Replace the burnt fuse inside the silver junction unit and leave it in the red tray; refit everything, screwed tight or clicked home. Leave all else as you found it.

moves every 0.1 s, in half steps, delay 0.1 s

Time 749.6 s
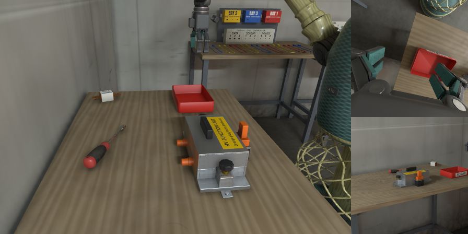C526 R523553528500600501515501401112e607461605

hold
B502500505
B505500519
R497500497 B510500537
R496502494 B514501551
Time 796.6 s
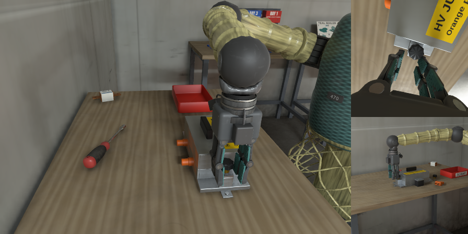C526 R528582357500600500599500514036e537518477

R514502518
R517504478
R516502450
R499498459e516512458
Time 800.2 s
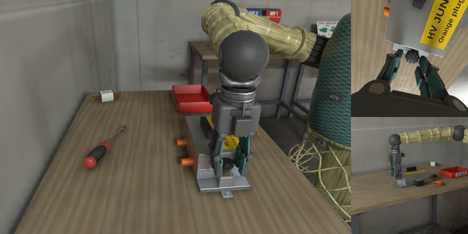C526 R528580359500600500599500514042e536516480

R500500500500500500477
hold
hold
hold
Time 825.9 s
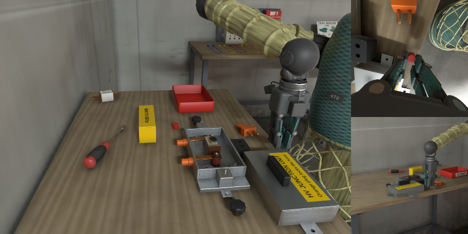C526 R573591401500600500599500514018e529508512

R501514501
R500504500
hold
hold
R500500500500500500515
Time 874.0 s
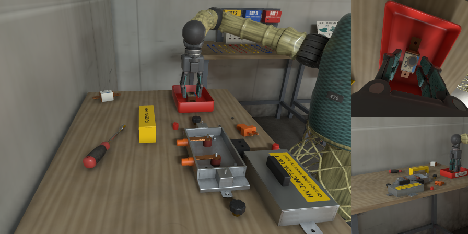C526 R514586491500600500599500513050e547528607

R427456504500530500500e490484481
R408480506501538499500e485492475
R400494507500542500500e482498473
R398500505501544501500e480496468
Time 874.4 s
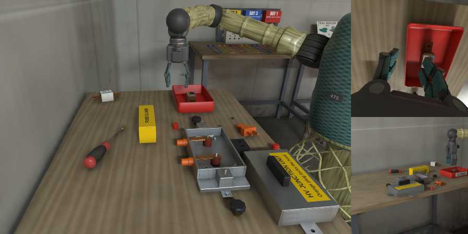C526 R497578492501600500599499489061e546524604

R398500505501544501500e478494464
R398500505500542503500e478494461
R400502507500542503500e477494457
R400502507501544501500e476496455
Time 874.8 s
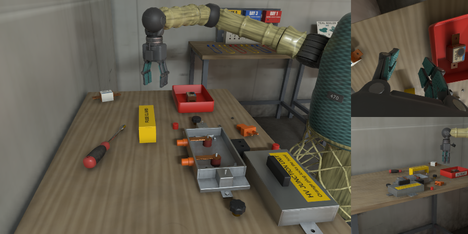C526 R475578493501600500591499458061e541523596

R398500505501544501500e475496450
R398500505500544503500e475498448
R400500507500542503500e474500445
R400502507500542503500e473500438
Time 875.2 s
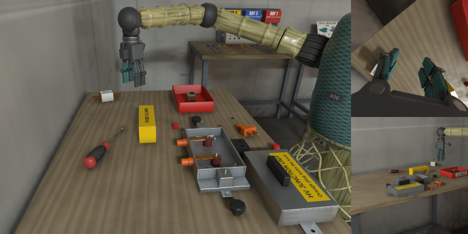C526 R453578494501600500572499431061e535522585

R400502504500542503500e472498429
R402504504503542503500e473504422
R427510504503532503500e477514439
R455518502500520503500e485514465
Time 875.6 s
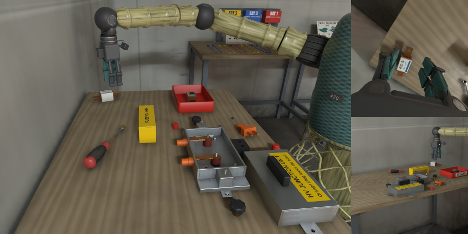C526 R432579495501600500548499412061e529523569

R476518503500512503500
R489510501
R497504497
hold
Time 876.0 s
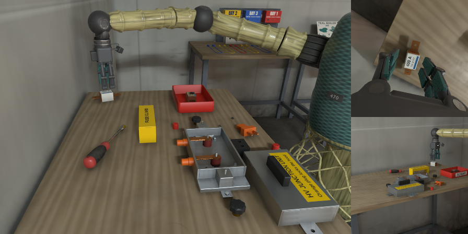C526 R427582496500600500541500409061e527525564

hold
hold
hold
R495508488500496500493
R490520481500492500500
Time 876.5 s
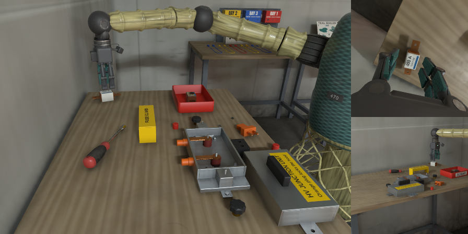C526 R427582495500600500542500409060e527525564

R492532482500492500500
R497538494
R501538501
R501534501
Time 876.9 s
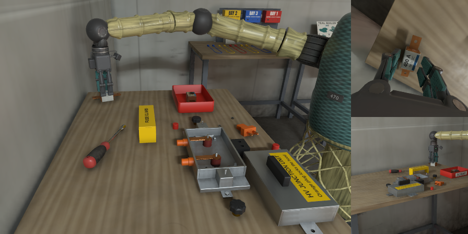C526 R425589493500600500545500411054e526528560

R501520499
hold
hold
R500498500500500500470
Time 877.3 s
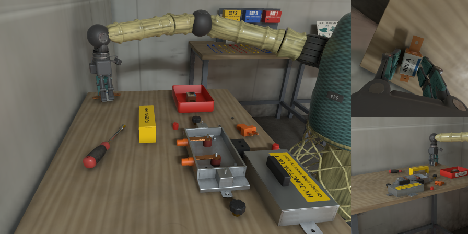C526 R425593493500600500545500411054e525529561

hold
R501498499
hold
hold
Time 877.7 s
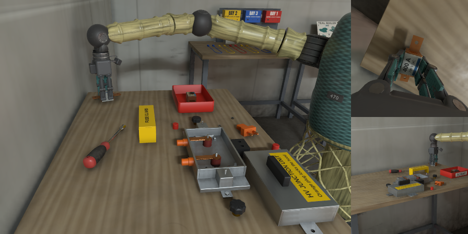C526 R425593493500600500545500411035e525529561

hold
hold
hold
R501496499
Re500508503
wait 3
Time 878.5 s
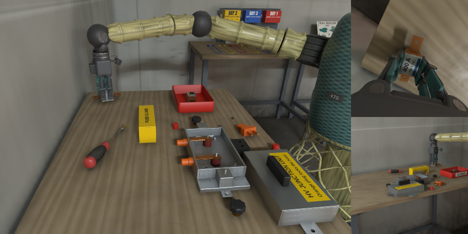C526 R425593493500600500545500411035e525530561

R501468499
R504438496
R518416484501496501500
R532414467501488501500e508464500
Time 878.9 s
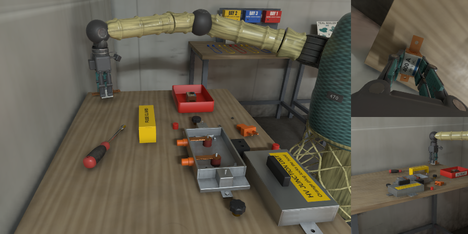C526 R425587493500600499545499411035e526527560

R552440445500480500500e509474505
R570472428499476499500e508482510
R577492421500474500500e503484503
R578496419500472500500e503490500
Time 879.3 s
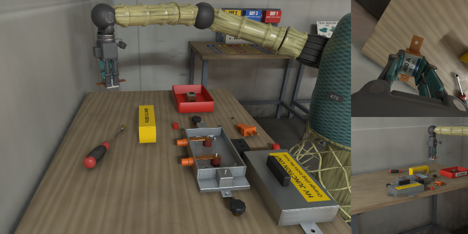C526 R436575482499600500557500418035e528521562

R579498418500470497500e501490490
R581498419500470497500e499492486
R579498418499472499500e498490482
R579498418499472499500e497492479
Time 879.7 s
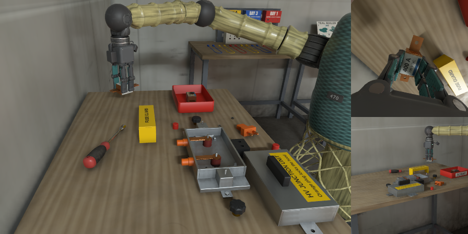C526 R453575465500600500573501432035e528519560

R581496416499472499500e496492472
R581498416500472500500e496494469
R579498418500472500500e495492463
R579498418499472499500e495494461
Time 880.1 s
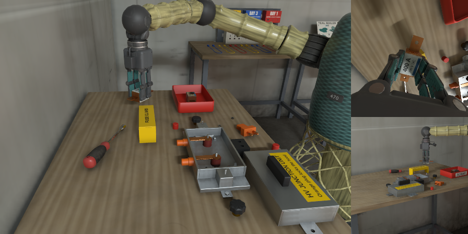C526 R470575448499600500586501448035e527517555

R578498419499472499500e496492456
R578498419500470500500e496492451
R579498421500472500500e496492448
R579498421500472500500e497492444
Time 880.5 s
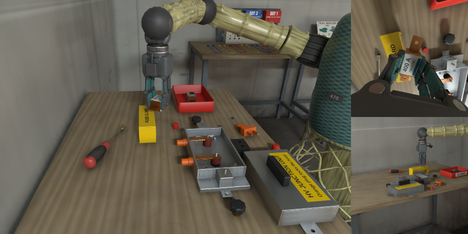C526 R487575430499600500595501468035e526515545

R578496419499472499500e498494442
R579496418499472499500e500494438
R579498421500472500500e501496436
R579500421500472500500e502498432
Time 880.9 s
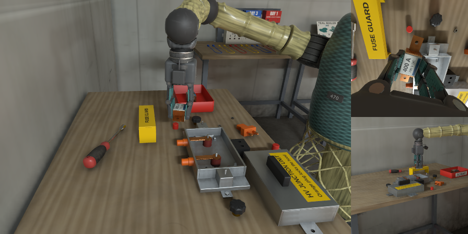C526 R504575413500600500599500489035e526513533

R577508421499472499500e503500430
R571520427499474499500e504504433
R548530452500482500500e502510453
R524534476500492500500e497518476
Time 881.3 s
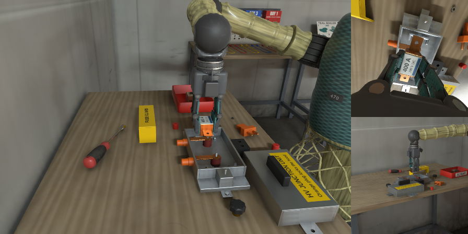C526 R521577397500600500600500510035e527513518

R507526493e497514492
R503514497
R503504500
R503500500500498500500
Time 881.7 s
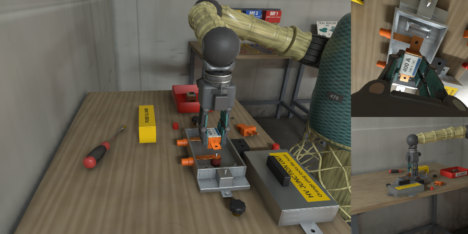C526 R524583393500600500599500513035e526516514

hold
R500498500500500500500
R500498500
hold
hold
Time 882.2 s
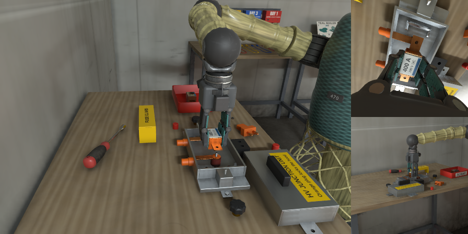C526 R524583393500600500599500514035e526516514

hold
hold
R501500501
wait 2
R500498500
hold
R500500500
R500508497
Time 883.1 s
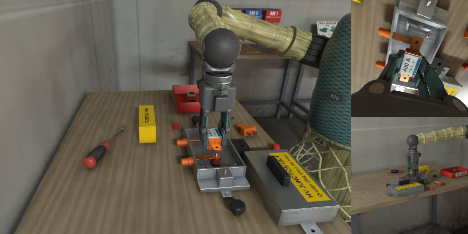C526 R524583393500600500599500514035e526516515

R498514496
R500518497
R501514499
R500508500
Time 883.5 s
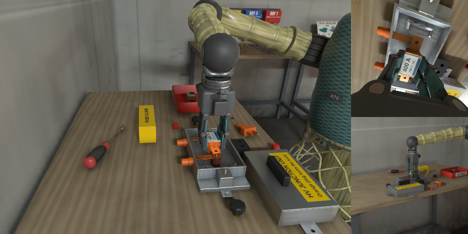C526 R524586393500600500599500514035e526517514

hold
hold
hold
hold
R500504500
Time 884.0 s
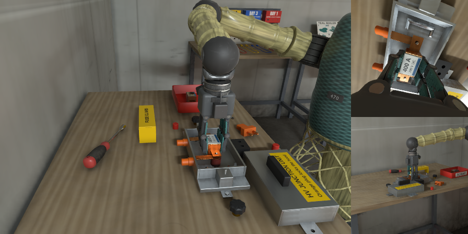C526 R524588393500600500599500514035e526517514

R500510500e497510500
R500510500e497512500
hold
hold
